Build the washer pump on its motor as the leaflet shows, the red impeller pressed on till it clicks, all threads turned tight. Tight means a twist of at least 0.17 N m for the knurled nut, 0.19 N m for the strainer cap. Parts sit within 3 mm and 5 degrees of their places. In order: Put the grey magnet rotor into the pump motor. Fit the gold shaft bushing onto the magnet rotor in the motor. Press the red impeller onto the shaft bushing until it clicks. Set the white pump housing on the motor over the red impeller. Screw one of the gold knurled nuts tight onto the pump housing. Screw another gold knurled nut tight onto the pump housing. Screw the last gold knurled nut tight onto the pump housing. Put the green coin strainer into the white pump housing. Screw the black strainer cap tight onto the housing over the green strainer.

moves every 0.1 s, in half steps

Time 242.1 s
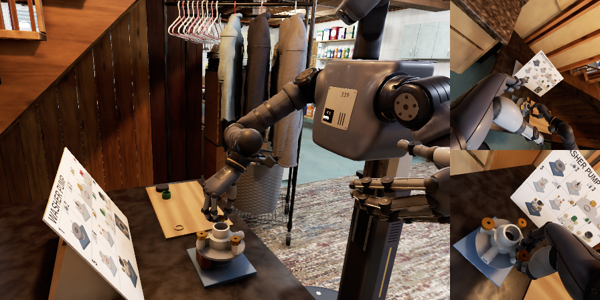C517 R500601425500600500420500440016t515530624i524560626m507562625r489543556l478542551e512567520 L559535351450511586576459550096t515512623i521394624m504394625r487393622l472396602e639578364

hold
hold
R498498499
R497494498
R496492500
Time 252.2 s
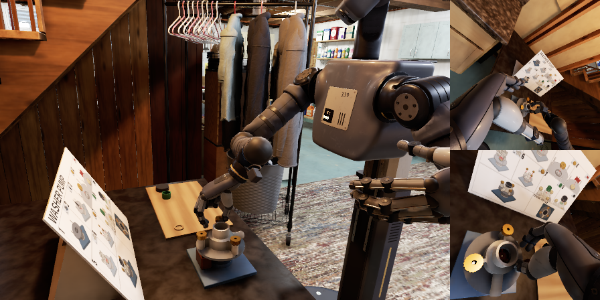C517 R497602421500600500400500497024t516531624i524570625m506570625r490540566l479539560e519571501 L559535350450511586576459550096t515512623i521394624m504394625r487393622l472396602e639578364

R550500518t496499500
R518500529t499495500
R504500537t502494501
R501500538t502494501m500494499
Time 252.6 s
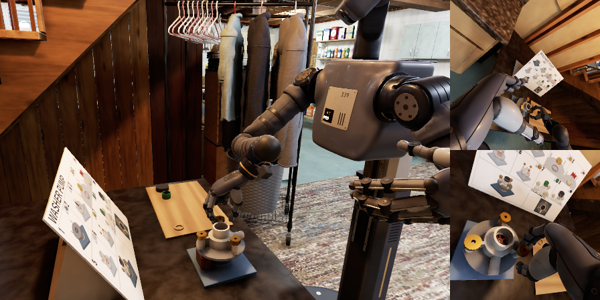C517 R503602427500600500400500497032t514526624i525574626m506572626r490540566l479539560e520573506 L559535350450511586576458550096t515512623i521394624m504394625r487393622l472396602e638578364

R478502526i499497500m500495499
R453502509t501498500i499494499m500499499
R462498489i500497500m500501500
R488500477
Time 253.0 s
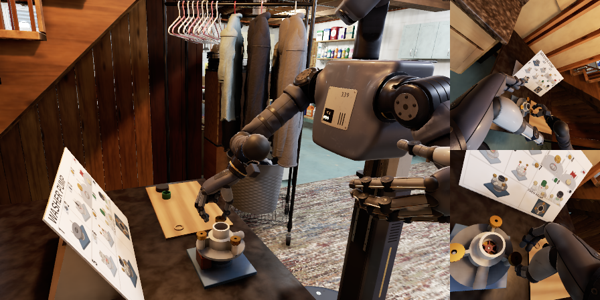C517 R496602428500600500400500497032t512522624i524569625m506570625r490540566l479539560e518573508 L559535351450511586576459550096t515512623i521394624m504394625r487393622l472396602e639578364

R498498471
R495498469t506503500i500501500
R489498468t509506500e496488475
R486500473t510510500e496488479
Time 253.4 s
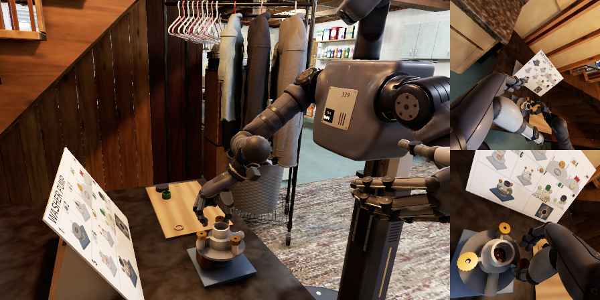C517 R496602423500600500400500496040t512515625i524570625m506570625r490540566l479539560e518571503 L560534351450511586576459550096t515512623i521394624m504394625r487393622l472396602e639578364

R517500487t507513499e505500487
R554500504t503510499e514514496
R549498519t498501500
R520498530t497497500
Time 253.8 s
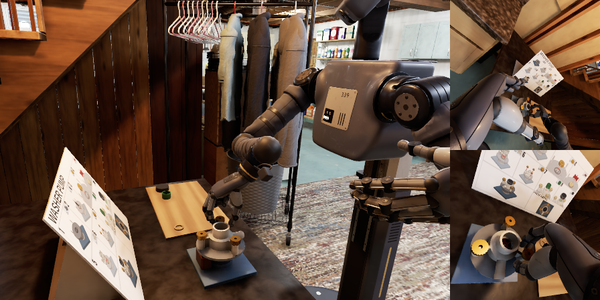C517 R502602423500600500400500497029t518527624i524570625m507573626r490540566l479539560e520573502 L560535351450511586576459550096t515512623i521394624m504394625r487393622l472396602e639578364

R505502535t497496500
R499502537m499494499
R478502526t499499500i499497499m499494498
R453500509i499494499m500498499
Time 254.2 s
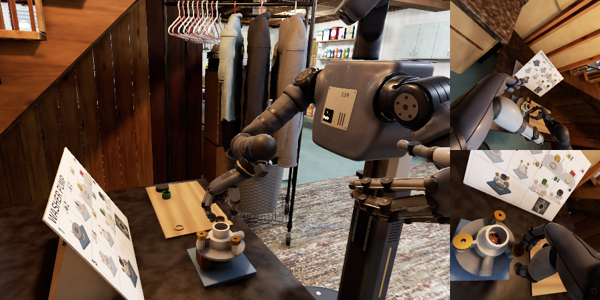C517 R501602429500600500400500497032t516524624i524572625m506569625r490540566l479539560e519574508 L559535350450511586576459550096t515512623i521394624m504394625r487393622l472396602e638578364

R461500491m500501500
R490500478i500499500
R498498471i500501500
R495500469
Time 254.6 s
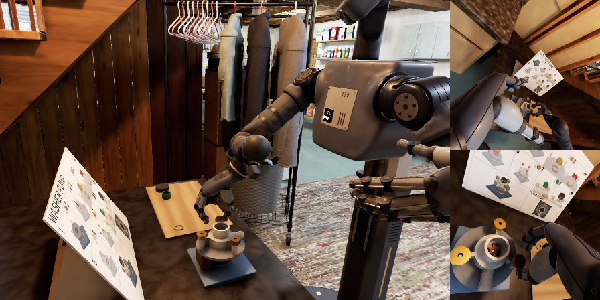C517 R496602426500600500400501496037t508517624i524569625m506570625r490540566l479539560e518572506 L560534351450511586576459550096t515512623i521394624m504394625r487393622l472396602e638578364

R488500470t508506500e496486475
R486500473t510510500
R517500487t508513499
R554500504t504512499
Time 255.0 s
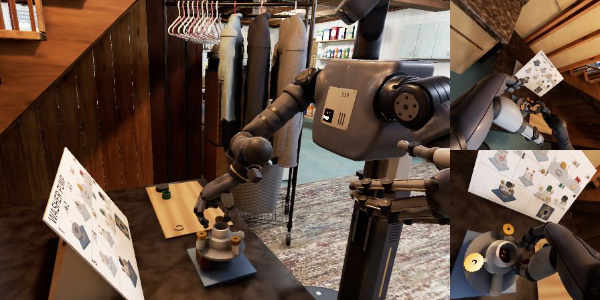C517 R498602421500600500400500497029t518525624i524570625m506570625r490540566l479539560e519571501 L559535350450511586576458550096t515512623i521394624m504394625r487393622l472396602e639578364

R550498518t499502500
R518498529t497497500
R504502537m500496499
R501502538t498497500m500494499
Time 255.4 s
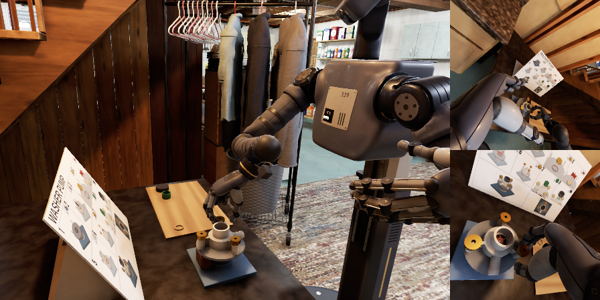C517 R503602426500600500400500497033t516525624i525573625m506573626r490540566l479539560e520574506 L559535350450511586576459550096t515512623i521394624m504394625r487393622l472396602e639578364

R478502526i499497500m500495499
R453500509i499494500m500499500e483484513
R462498489
R488500477i500499500m500501500
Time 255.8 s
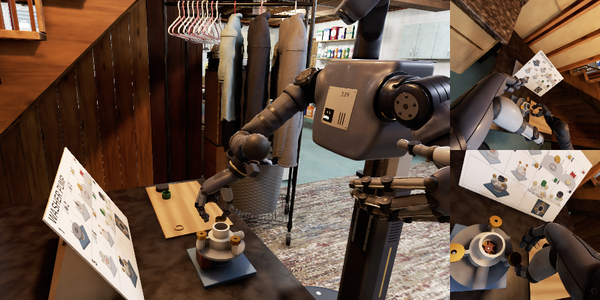C517 R496602429500600500400500497032t514522624i524569626m506569625r490540566l479539560e518572508 L560534351450511586576459550096t515512623i521394624m504394625r487393622l472396602e639578364

R498500471i500501500
R495500469t505503500i500501500
R489500468t509506500
R483500474t510510500
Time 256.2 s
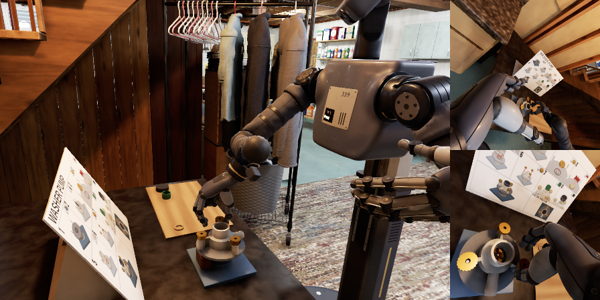C517 R496602423501600500400501496040t511514625i524570626m506570625r490540566l479539560e518571503 L560534351450511586576459550096t515512623i521394624m504394625r487393622l472396602e639578364

R484500484t508514499
Rt504512499
Rt499502500
Rt497497500
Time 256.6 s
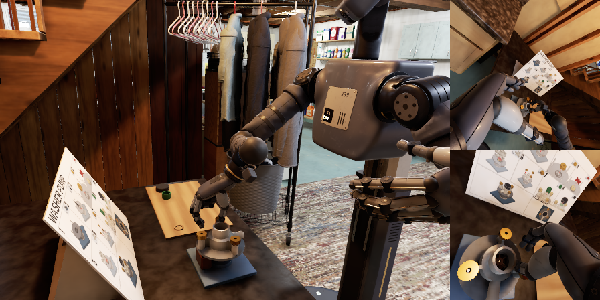C517 R494602421500600500400500497027t519528624i524570626m506570625r490540566l479539560e518570501 L559535351450511586576459550096t515512623i521394624m504394625r487393622l472396602e639578364

R504500500t496496500
R531500502
R560500508t498498500
R549500519
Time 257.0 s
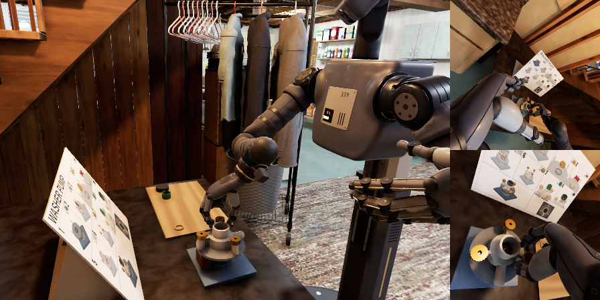C517 R500602422500600500400500497030t515524624i524570626m506570625r490540566l479539560e520572501 L559535350450511586576458550096t515512623i521394624m504394625r487393622l472396602e639578364

R520500530e496506526
R504502537
R499502537m499494499
R478502526m500495499
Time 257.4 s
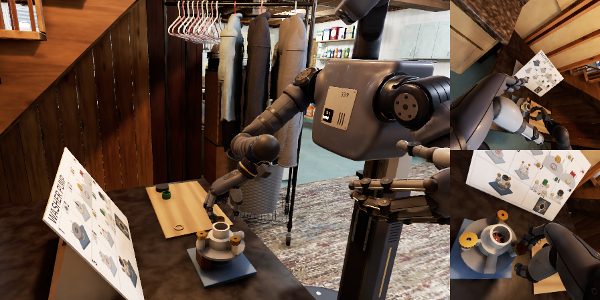C517 R502602429500600500400500496033t515523624i525574626m506570625r490540566l479539560e519574507 L559535350450511586576458550096t515512623i521394624m504394625r487393622l472396602e639578364

R453500509i498494499m500499500
R461498491i499497499
R488500477
R498500471t502501500i500501500
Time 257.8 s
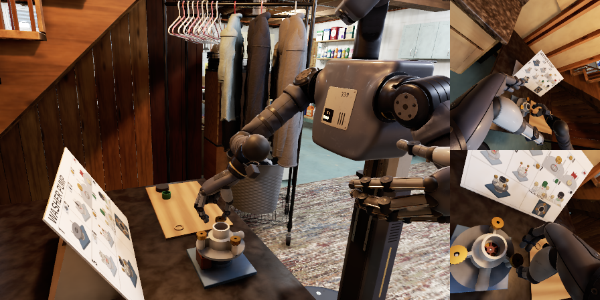C517 R496602427500600500400500497033t508521624i523569625m506569625r490540566l479539560e518572507 L559535351450511586576459550096t515512623i521394624m504394625r487393622l472396602e639578364

R495498469
R490498469t510505500
R487500471t511510500
R515500486t509514499
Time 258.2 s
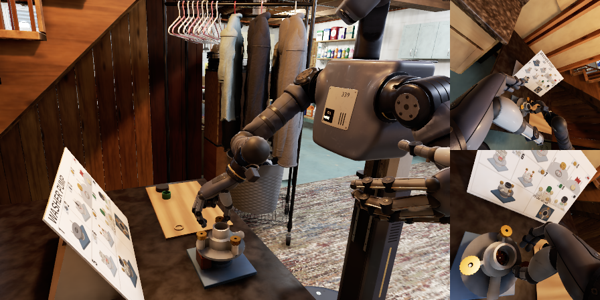C517 R495602421500600500400500497033t517522624i523570625m506569625r490540566l479539560e519571502 L560535350450511586576459550096t515512623i521394624m504394625r487393622l472396602e639578364

R553500505t504511499e511512497
R549500519t498501500e506512510
R520500530t496497500e497508524
R505500535
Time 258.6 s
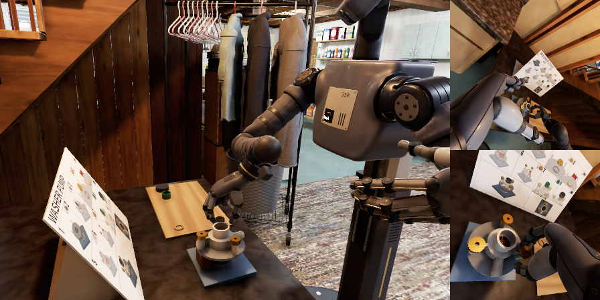C517 R503602425500600500400500497032t516525624i524571625m507574626r490540566l479539560e520573504 L560535350450511586576459550096t515512623i521394624m504394625r487393622l472396602e639578364

R499502537t498498500m499494498
R478502526
R453500509i499494500m500499500
R461498491i500497500
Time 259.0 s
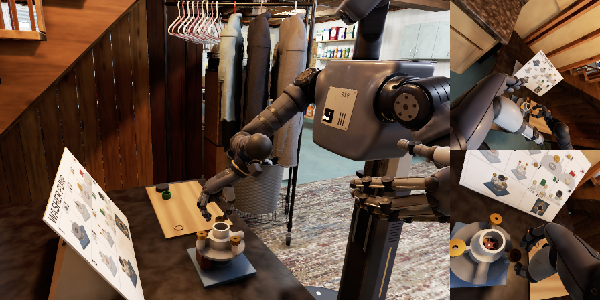C517 R496602429500600500400500497030t515524624i523569626m506569625r490540566l479539560e518573509 L560534351450511586576459550096t515512623i521394624m504394625r487393622l472396602e638578364

R490500478i500499500
R498500471i500501500m500501500
R495500469t506502501
R489500468t509505501
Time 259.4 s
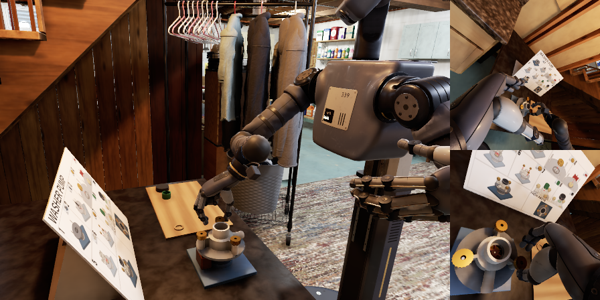C517 R496602424500600500400500496040t508515625i523570626m506570625r490540566l479539560e518572505 L560534351450511586576459550096t515512623i521394624m504394625r487393622l472396602e638578364

R487500471t512510500
R517500487t510514499e504498489
R554500504t505512498e511510497
R549500519t499502500
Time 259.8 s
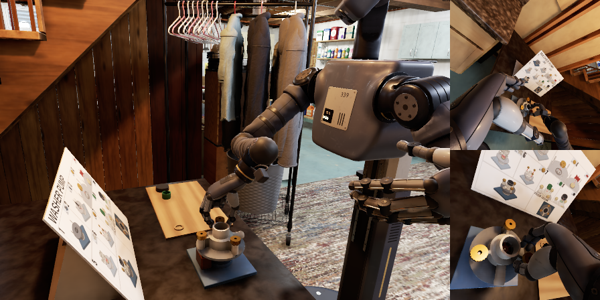C517 R502602422500600500400500496028t520527624i523570626m506571625r490540566l479539560e519572502 L559535350450511586576459550096t515512623i521394624m504394625r487393622l472396602e639578364

R520498530t496498500
R502500536t496496500m500496499
R499502537m500494499
R478502526m500495499
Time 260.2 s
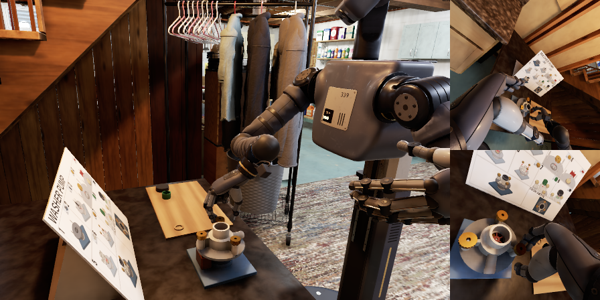C517 R502602429500600500400500496033t516524624i524574626m507570625r490540566l479539560e519574508 L559535350450511586576458550096t515512623i521394624m504394625r487393622l472396602e639578364

R453500509i499495499m500499500
R462498489m500501500
R491500476
R498500471
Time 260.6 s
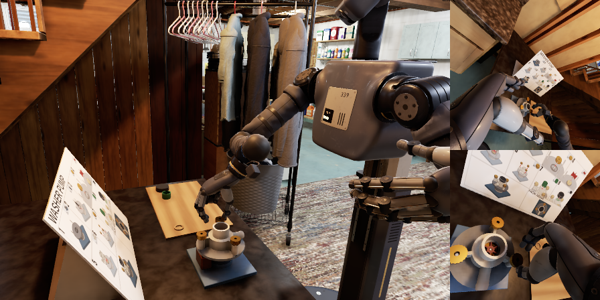C517 R496602427500600500400500497034t509521624i523569625m507570625r490540566l479539560e518572507 L559535351450511586576459550096t515512623i521394624m504394625r487393622l472396602e638578364

R495500469t505502501
R488498470t509506501e496486475
R486500473t510510500
R517500487t508514499
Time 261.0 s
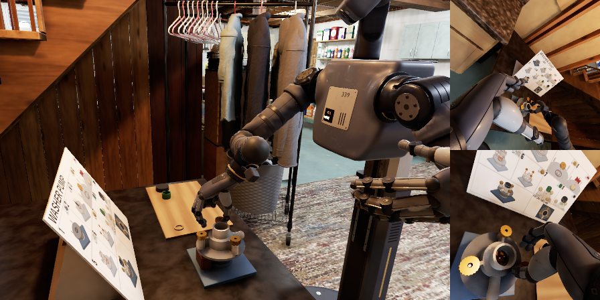C517 R495602422500600500400500496037t516517625i523569625m507570625r490540566l479539560e518570502 L560535350450511586576459550096t515512623i521394624m504394625r487393622l472396602e639578364

R555500502t504512498
R550500506t499502499
R521498503t497497500
Ri500501500
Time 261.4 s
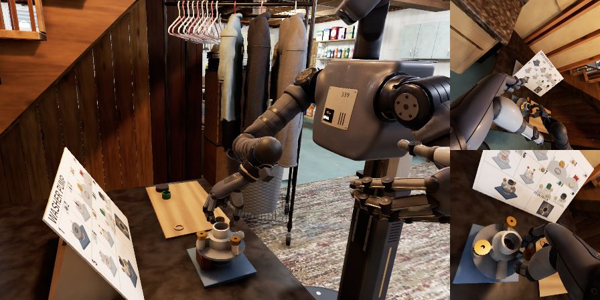C517 R503602422500600500400500497031t516525624i523569625m507574626r490540566l479539560e520573501 L560535351450511586576459550096t515512623i521394624m504394625r487393622l472396602e639578364

Rm499495499
R501500503m499494498
R501500514m499494498
R500500528m499493498
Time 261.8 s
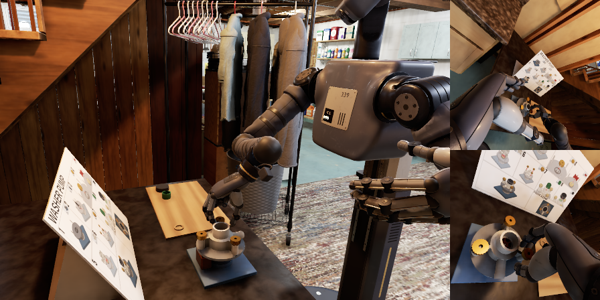C517 R503602423500600500400500496033t516524624i523570625m506574626r490540566l479539560e520573502 L559535350450511586576459550096t515512623i521394624m504394625r487393622l472396602e638578364

R502500536m499492498
R501500538m500491498
R479502525t499500500i500497500e488494525
R454502508i499494499m500500501
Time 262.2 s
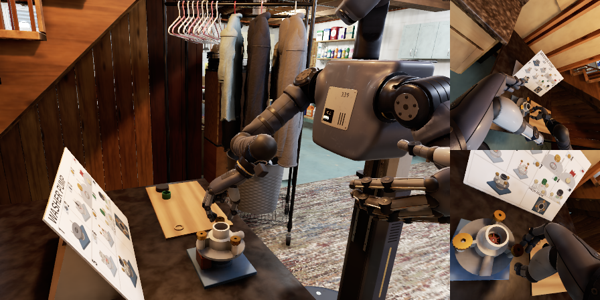C517 R499602429500600500400500497029t515524624i524571625m506565624r490540566l479539560e519573509 L560535351450511586576459550096t515512623i521394624m504394625r487393622l472396602e638578364

R461500491i500497500m500504501
R489498480m500504501
R500498472i500501500
R495500469t505502500
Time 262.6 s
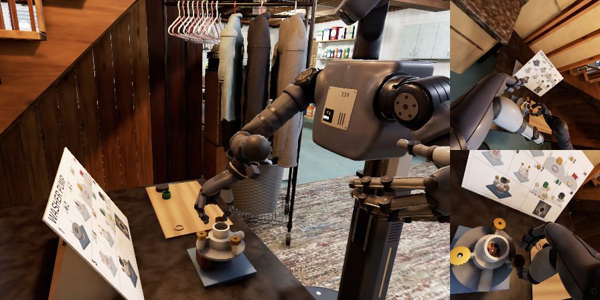C517 R496602426500600500400500497036t507518624i524570625m506569625r490540566l479539560e518572506 L560534351450511586576459550096t515512623i521394624m504394625r487393622l472396602e638578364

R489498468t509505500
R486500473t511510500
R515500486t509513499
R554500504t504512499
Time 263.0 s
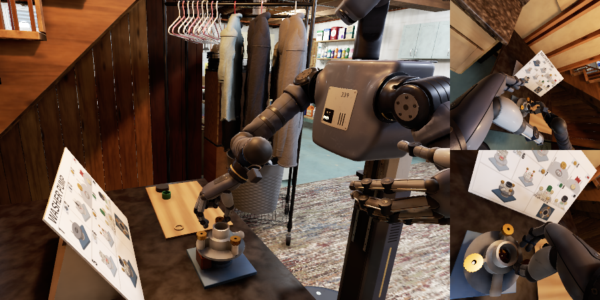C517 R497602421500600500400500497031t518524624i524570625m506569625r490540566l479539560e519571501 L559535350450511586576458550096t515512623i521394624m504394625r487393622l472396602e639578364

R549498519t499502500
R520498530t497498500e496506526
R504502537t496496500
R499502537
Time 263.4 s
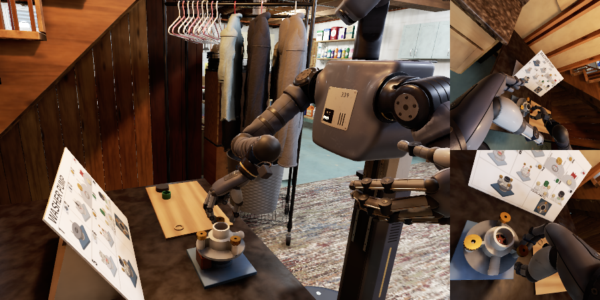C517 R503602427500600500400500496033t516525624i525574626m506571626r490540566l479539560e519573506 L559535350450511586576458550096t515512623i521394624m504394625r487393622l472396602e639578364

R478502526i499496500m500495499
R453500509m500499500
R461498491
R488500477m500501500
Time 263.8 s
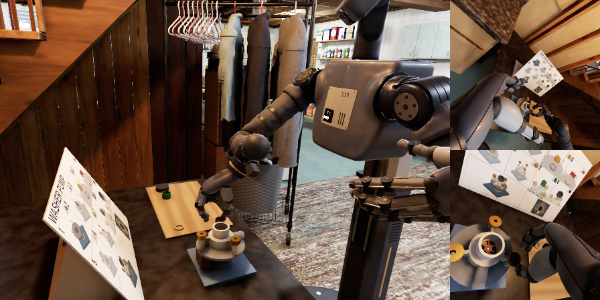C517 R496602428500600500400500497032t512522624i523569626m506569625r490540566l479539560e518572508 L559535351450511586576459550096t515512623i521394624m504394625r487393622l472396602e639578364

R499500469
R495500469t506502501i500501500
R490500469t510505501
R488500472t512510500
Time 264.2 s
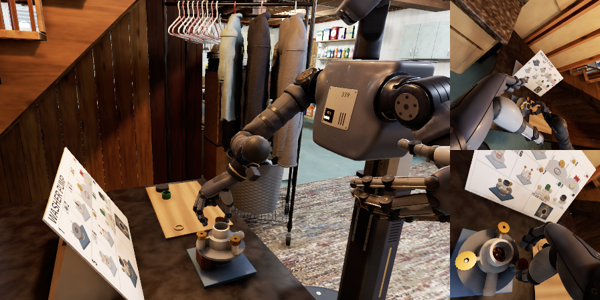C517 R496602424501600501400501496041t508514625i523570626m506570625r490540566l479539560e518571503 L560534351450511586576459550096t515512623i521394624m504394625r487393622l472396602e639578364

R516500484t513514499e503498488
R550500502t508514498e509508496
R547500518t501504499
R520498530t496498500
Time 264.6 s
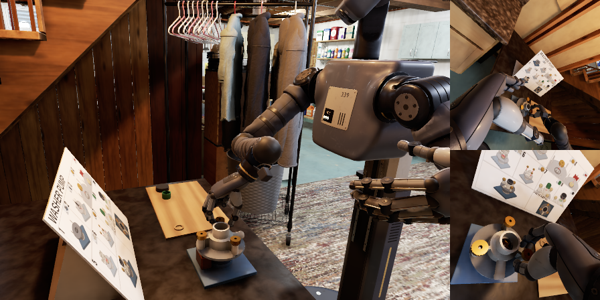C517 R503602424500600500400500497029t520528624i523570626m507574626r490540566l479539560e520572502 L560535350450511586576459550096t515512623i521394624m504394625r487393622l472396602e639578364

R504500537t495496501
R501502538m499494499
R478502526i499497499m500495499
R453500509i499494499m500499500
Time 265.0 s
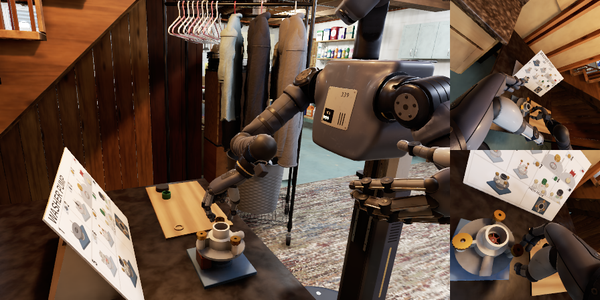C517 R499602429500600500400500497031t515524625i524571625m506569625r490540566l479539560e519573509 L560535351450511586576459550096t515512623i521394624m504394625r487393622l472396602e638578364

R461498491
R488500477i500499500m500501500
R499500469i500501500
R495500469
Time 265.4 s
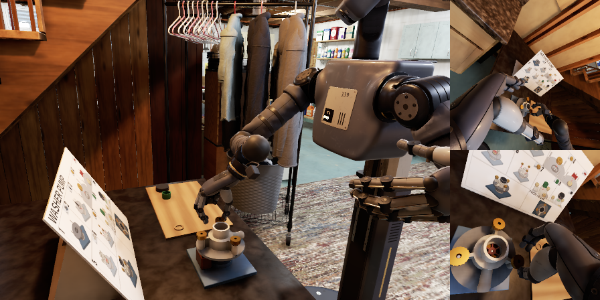C517 R496602426500600501400500497034t505520624i524569625m506570625r490540566l479539560e518572506 L560534351450511586576459550096t515512623i521394624m504394625r487393622l472396602e638578364

R490498469t510504500
R489498468t515506500
R509498473t518510500e501494482
R532498482t521515500e504502489
